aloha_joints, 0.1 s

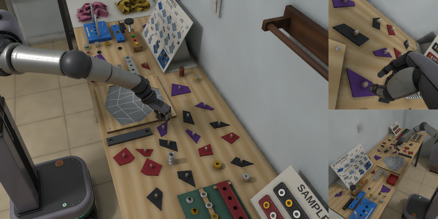R joints 104 40 35 82 59 43 -76, 588 -293 52, 0 0 -100, 80 -59 0, 8, tips 12 24 104, 13 54 105, 5 37 62, -9 34 56. Torso joints 826. Base. Camera 293 -1203 1002, 23 69 -68, 95 -32 -1
[1.810, 0.694, 0.605, 1.437, 1.030, 0.753, -1.330, 0.10, 0.012, 0.024, 0.104, 0.013, 0.054, 0.105, 0.005, 0.037, 0.062, -0.009, 0.034, 0.056, 0.826, 0.000, 0.000, 0.000]

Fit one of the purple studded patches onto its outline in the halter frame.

[1.778, 0.681, 0.606, 1.414, 1.013, 0.744, -1.299, 0.10, 0.013, 0.024, 0.104, 0.013, 0.053, 0.105, 0.005, 0.036, 0.063, -0.009, 0.034, 0.056, 0.826, 0.000, 0.000, 0.000]
